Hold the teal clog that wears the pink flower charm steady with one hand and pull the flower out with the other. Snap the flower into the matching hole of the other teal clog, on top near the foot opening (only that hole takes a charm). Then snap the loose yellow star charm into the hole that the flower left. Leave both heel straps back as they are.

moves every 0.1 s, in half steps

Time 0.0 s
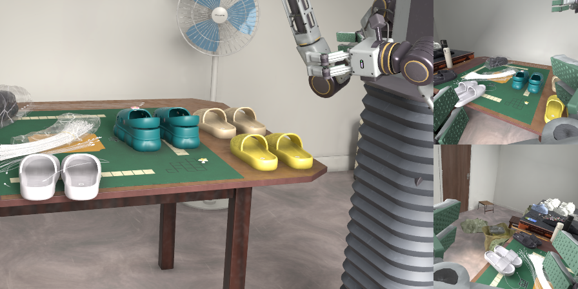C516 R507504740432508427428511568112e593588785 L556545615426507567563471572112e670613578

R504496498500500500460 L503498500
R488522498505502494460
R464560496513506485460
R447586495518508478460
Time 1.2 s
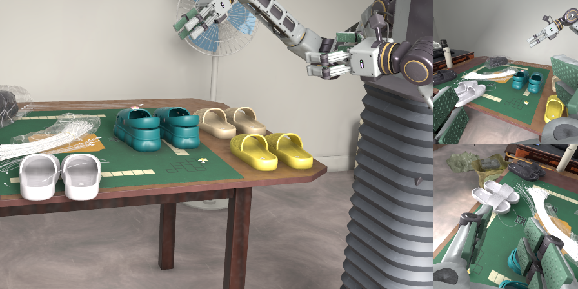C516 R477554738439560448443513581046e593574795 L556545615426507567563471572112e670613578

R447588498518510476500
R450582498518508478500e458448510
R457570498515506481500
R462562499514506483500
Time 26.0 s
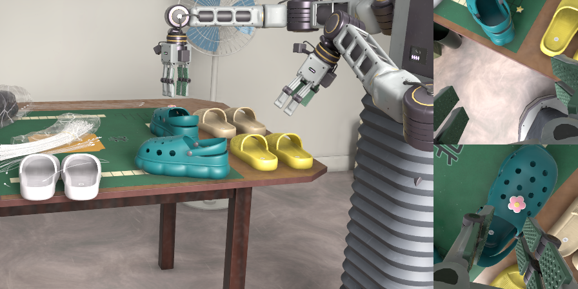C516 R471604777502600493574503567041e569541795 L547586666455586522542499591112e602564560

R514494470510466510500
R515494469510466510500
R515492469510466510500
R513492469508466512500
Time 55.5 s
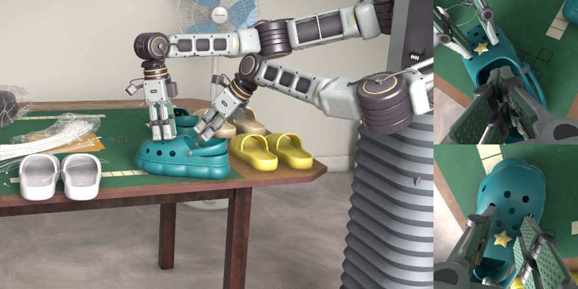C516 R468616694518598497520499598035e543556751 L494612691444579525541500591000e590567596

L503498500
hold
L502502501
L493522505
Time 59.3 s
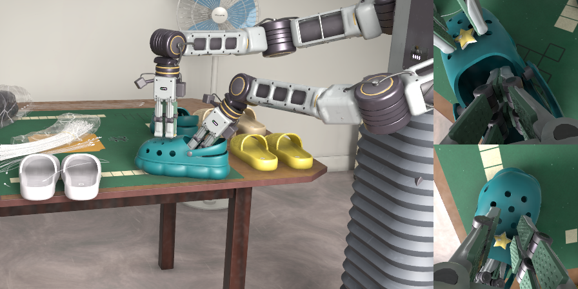C516 R469614694499600499514501599026e546556759 L489626693445580525541500591000e590569606

R503498497501498511500
hold
hold
R503504500
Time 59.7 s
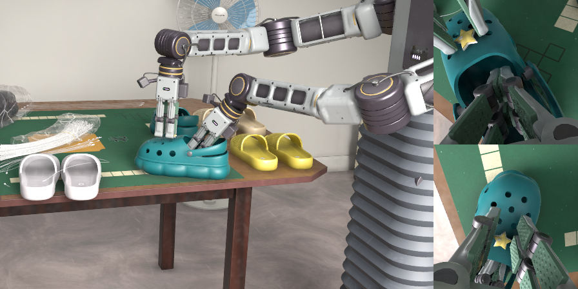C516 R469614694496600499513501599026e547556761 L489626693445580525541500591000e590569606

R503510500
R503510500501500498500
hold
hold
R504518501
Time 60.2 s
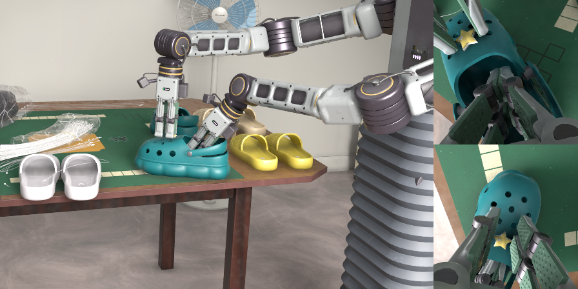C516 R469614694496600500513501599026e547556761 L489626693445579525541500591000e590569606

R505524504501500498500
hold
hold
R506530502
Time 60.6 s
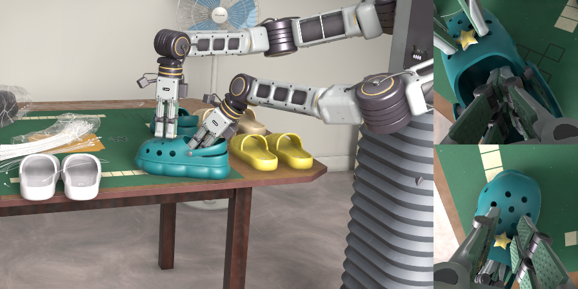C516 R469614694497600499513501599026e547556761 L489626693444579525541500591000e590569606

R506534502503500500500
hold
L502528494498500496500
hold
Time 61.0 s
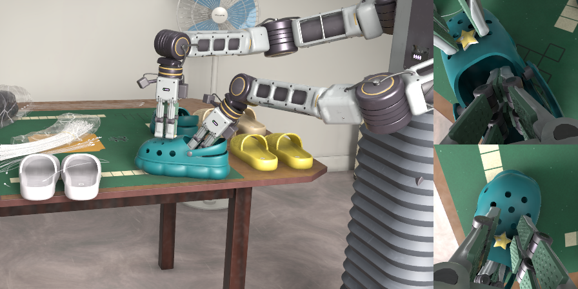C516 R469614694496600499513501599026e547556761 L489626693445580525541500591000e590569607

R507532504
hold
R506526502503500500500
R504520501
R504518501
hold
R504518501502500501500
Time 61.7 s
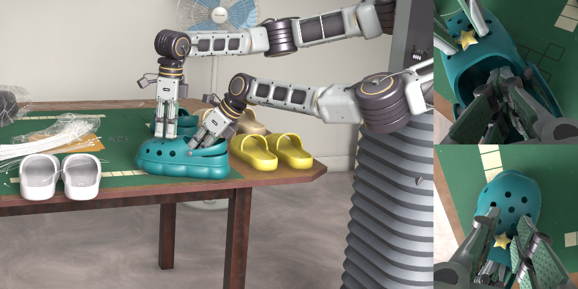C516 R469614694496600499513501599026e547556761 L489626693445580525541500591000e590569607

hold
hold
R503512500
R501506498
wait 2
R501502498500502500500
R501498498
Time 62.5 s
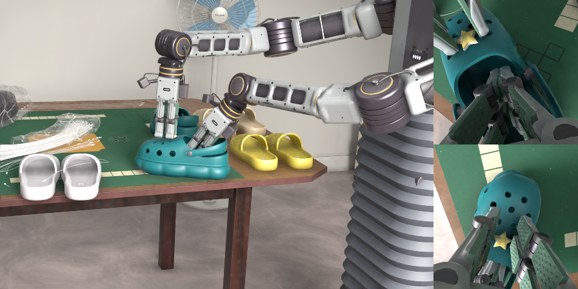C516 R469614694495600499513501599026e547556762 L489626693445580525541500591000e590569607

hold
hold
R501494498
R500492497
hold
hold
R498488499
R498486499
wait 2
R501494498501502498500
R503502500
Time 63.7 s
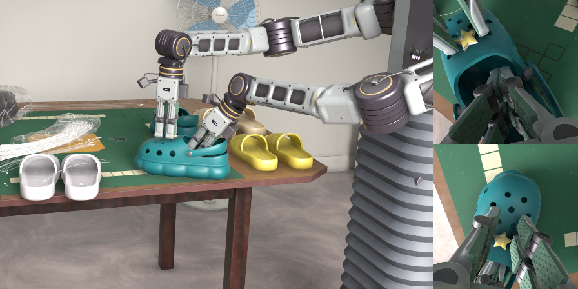C516 R469614694495600500513501599026e547556762 L489626693445580525541500591000e590569606

R504504501
hold
hold
R503504500502500501500
R504502501503500503500
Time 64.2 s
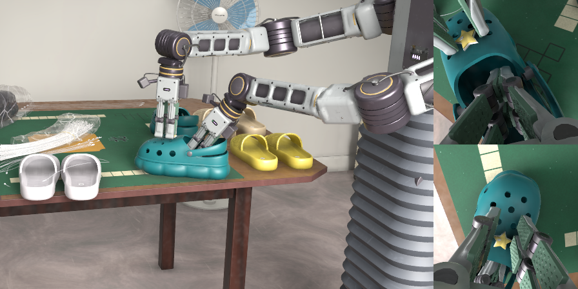C516 R469614694495600499513501599026e547556762 L489626693445580525541500591000e590569606

hold
hold
R503504500503502500504
hold
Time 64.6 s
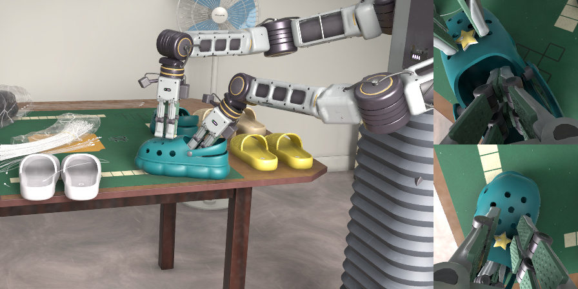C516 R469614694494600500513501599026e547556762 L489626693445580525541500591000e590569606

hold
R504504501501500498500
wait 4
R504504501501500498507
hold
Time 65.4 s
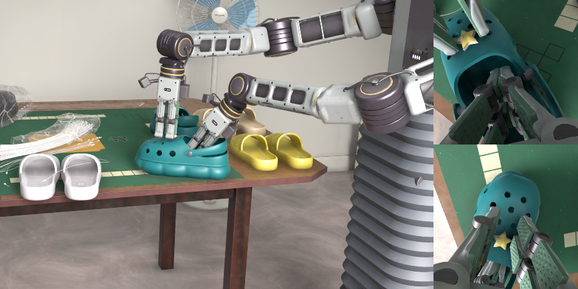C516 R469614694493600500513501599026e547556762 L489626693445580525541500591000e590569606

hold
hold
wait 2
R504504501501500498510
hold
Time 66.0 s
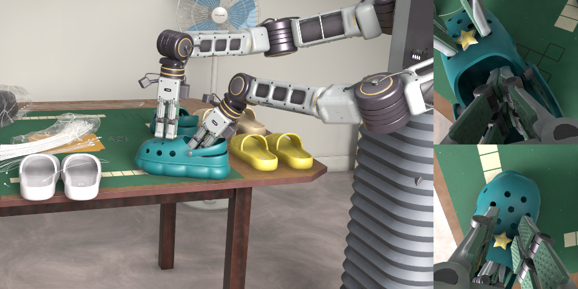C516 R469615695494600500513500599034e548556762 L489626693445580525541500591000e590569606

hold
hold
hold
R501502498500500500490
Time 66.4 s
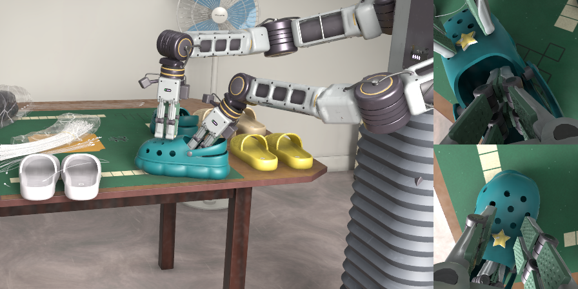C516 R469615695494600500513500599036e547556762 L489626693445580525541500591000e590569606

hold
hold
hold
hold
R500496503501506496509
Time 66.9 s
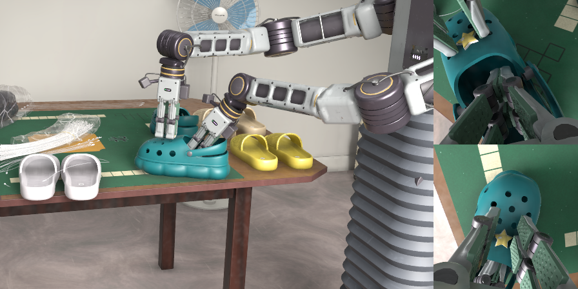C516 R469614694494600500513501599026e547556762 L489626693445580525541500591000e590569606

R500492503501512493500
R499492504499522489500
R499498504499530486500
R499500504500534484500
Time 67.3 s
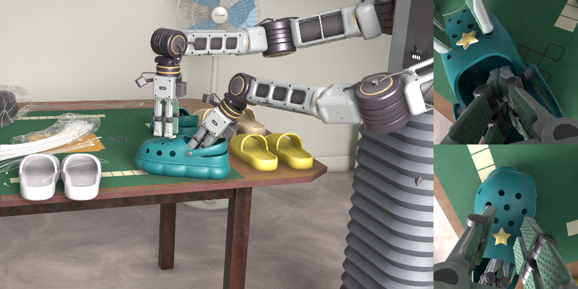C516 R469614695502600500529499596035e546556759 L489626693445580525541500591000e590569606

R497500503500534484500
R499498504500536487500
R502498504502536488500
R502498504502536488500
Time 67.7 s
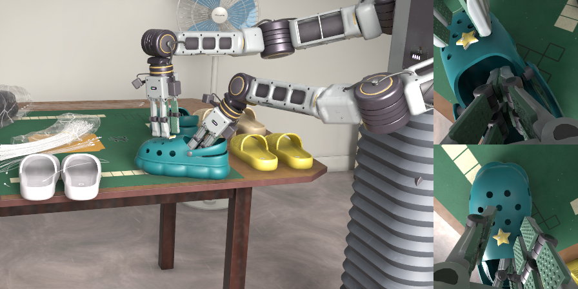C516 R469614696512599499553495585035e544556755 L489626693445580525541500591000e590569606

R502500504503536490500
R505500504505536491500
R506500502505536491500
R505500504505536494500
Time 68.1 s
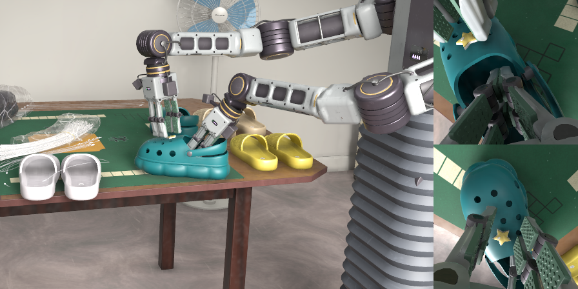C516 R469614697519598497573488567035e544557753 L489626693445580525541500591000e590569606

R505500504507536495500
R506500502508538496500
R507500501507538498500
R507500504507536498500
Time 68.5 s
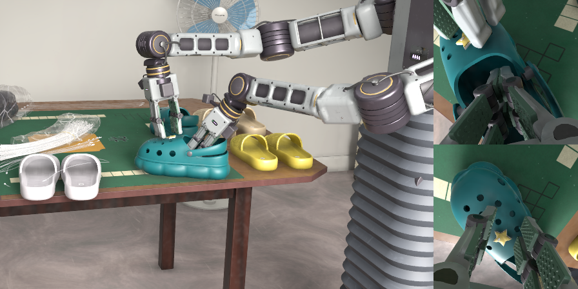C516 R470615698521598497587483546035e544557753 L489626693445580525541500591000e590569606

R506498502507534498500
R504498501506520499500
hold
R500498500500500500500
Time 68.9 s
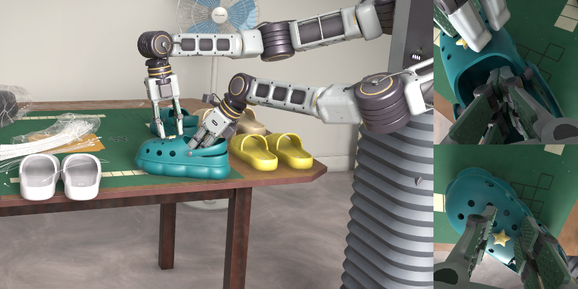C516 R471615698520598497594481527035e545558754 L489626693445580525541500591000e590569606

R500498500
hold
R501502498
R500506500
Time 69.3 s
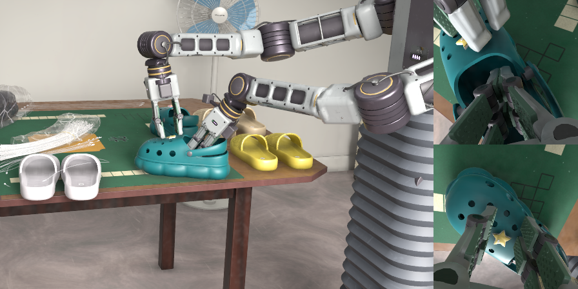C516 R471615698520598497594481528035e545558754 L489626693445580525541500591000e590569606

R500506500
hold
hold
hold
R500502500502500501464
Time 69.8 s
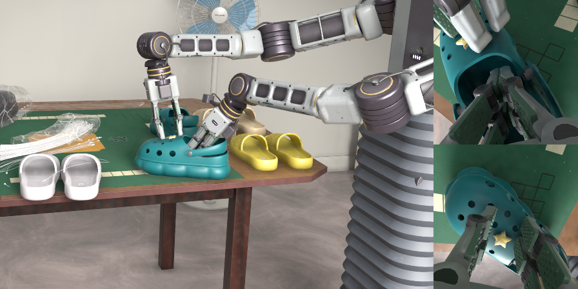C516 R471615698521598497594481528036e545558753 L489626693445580525541500591000e590569606

hold
hold
R501502498
hold
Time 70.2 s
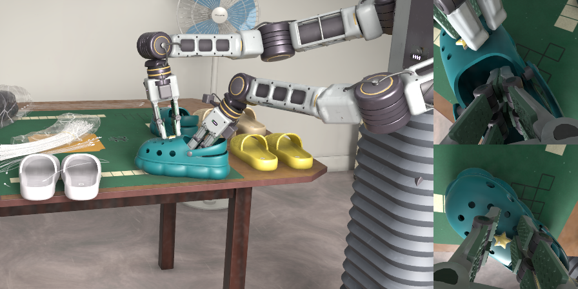C516 R471615698521598497594481528026e545558753 L489626693445580525541500591000e590569606

hold
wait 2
R500498497500488503500
R498494499499476504500
R497492497498468506500
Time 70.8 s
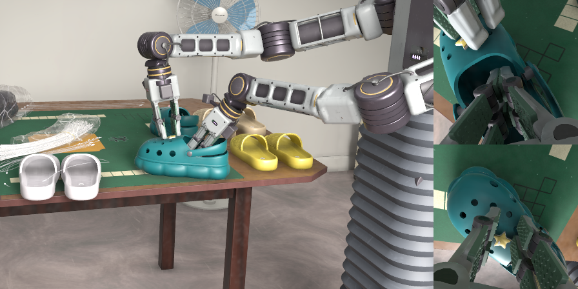C516 R471615698519598498592483536025e544558754 L489626693445580525541500591000e590569606

R497494497495466506500
R497496497493466505500
R495496496495466503500
R495496496495466503500
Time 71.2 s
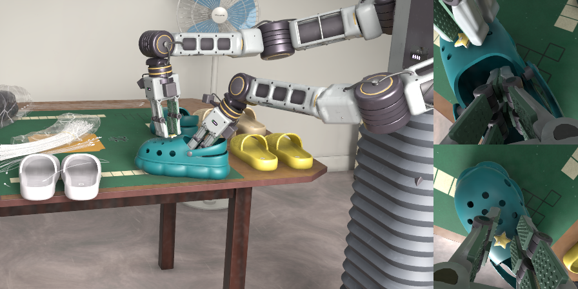C516 R470614697516599499580487559025e544557754 L489626693445580525541500591000e590569606

R494500498495466506500
R495500496495466506500
R495500496496466507500
R495498496496466507500
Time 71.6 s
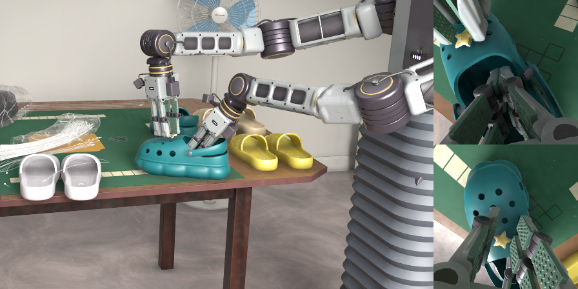C516 R469614697513599499562493578025e545556755 L489626693445580525541500591000e590569606

R497498495498466509500
R497496495500466510500
R497496495498468512500
R498496493498468512500
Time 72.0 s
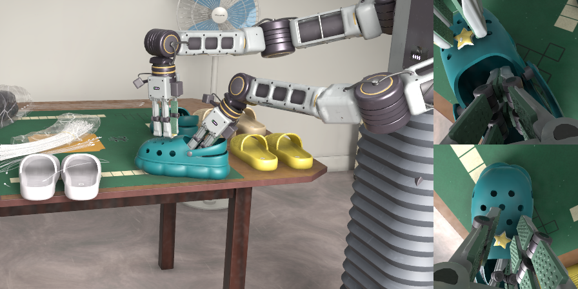C516 R469614696507600500540498592025e545556757 L489626693445580525541500591000e590569606

R498494493500466513500
R498494493500466513500
R498494493498470512500
R501498496501482506500
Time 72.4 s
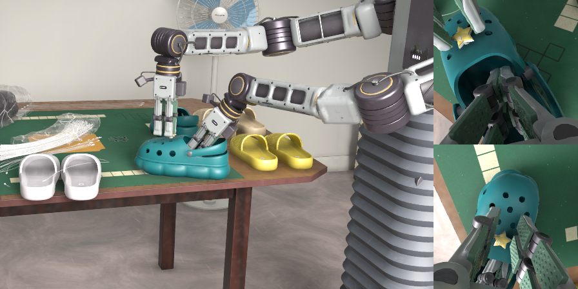C516 R468613694498600499517501599025e546555760 L489626693445580525541500591000e590569606

R501498498500494503500
hold
R501498498
hold
R503500500498498499500
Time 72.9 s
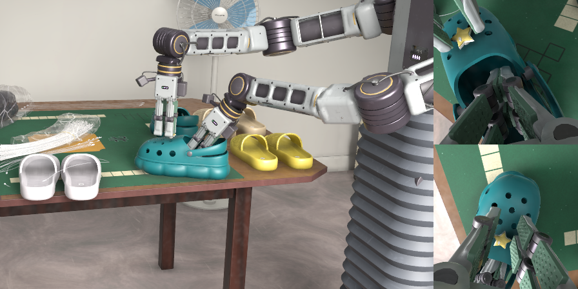C516 R469613694497600499514501599025e546555761 L489626693445580525541500591000e590569606

R502500501497498497500
hold
R500500500
hold
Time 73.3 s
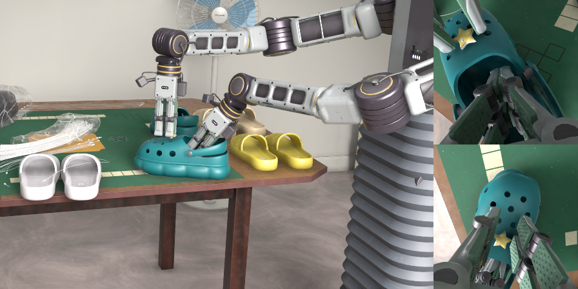C516 R469613694498600498513502599025e547555761 L489626693445580525541500591000e590569606

R500498500
hold
hold
R500500500
hold
hold
R500500500
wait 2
R503510500501500498500
R504518501
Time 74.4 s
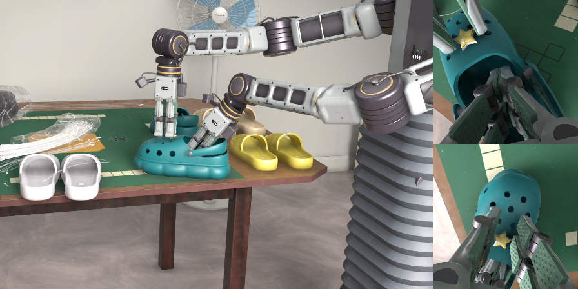C516 R469614694499600498513502599025e546556760 L489626693445580525541500591000e590569606

R504520501
hold
hold
R504524501503500500500
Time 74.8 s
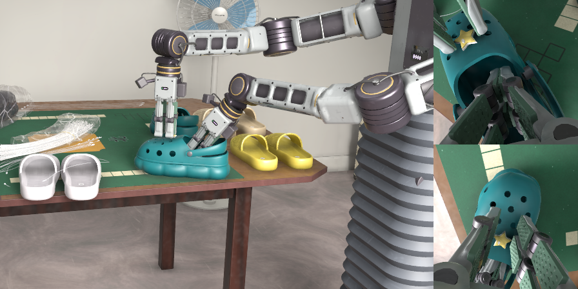C516 R469614694499600498513502599025e546556760 L489626693445580525541500591000e590569607

R506526502
R505526504
hold
hold
R504518501502500501500
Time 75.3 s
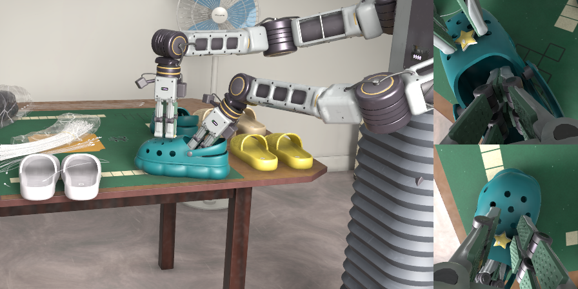C516 R469614694499600498513502599025e546556760 L489626693445580525541500591000e590569607

R504512498
R503510497
R503510497499498502500
hold
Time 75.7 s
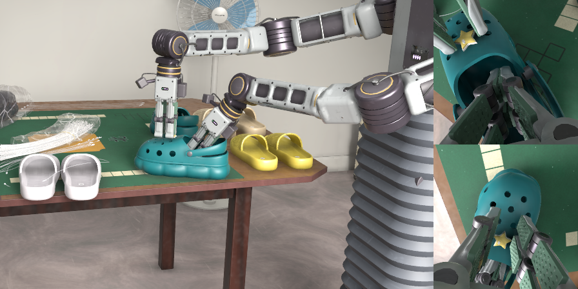C516 R469614694498600498513502599025e547556760 L489626693445580525541500591000e590569607

hold
R503502497
R500494497
R500494497499500502500
hold
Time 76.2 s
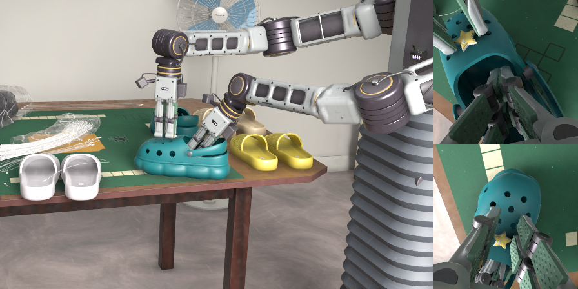C516 R469614694498600498513502599025e547556761 L489626693445580525541500591000e590569606

hold
R501494496499494502500
R499494494499490502500
hold
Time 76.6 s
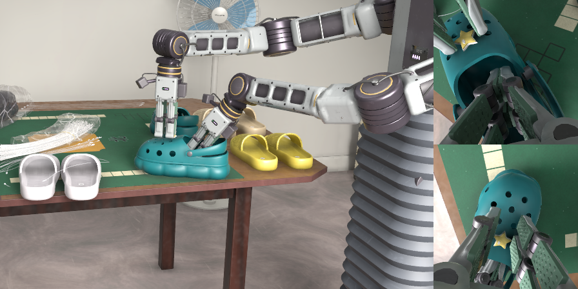C516 R469614694498600498510502599025e547556761 L489626693445580525541500591000e590569606

hold
R499494494499490502500
R499494494497484500500
hold
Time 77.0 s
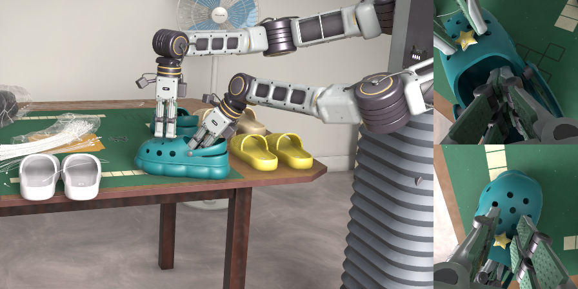C516 R469614694498600497505503600025e547556761 L489626693445580525541500591000e590569606

hold
R501494496499496502500
hold
hold
R501494496499502502500
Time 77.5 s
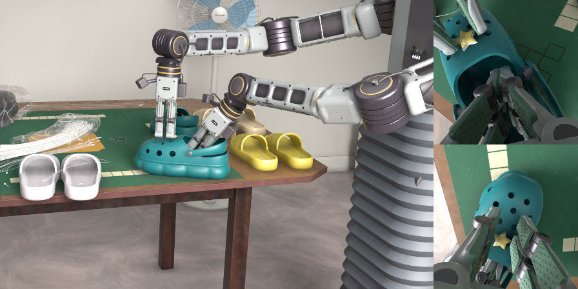C516 R469614694498600497504503600025e547556761 L489626693445580525541500591000e590569606

R501494496499506502500
hold
R501494496
R501494496497500500500
hold
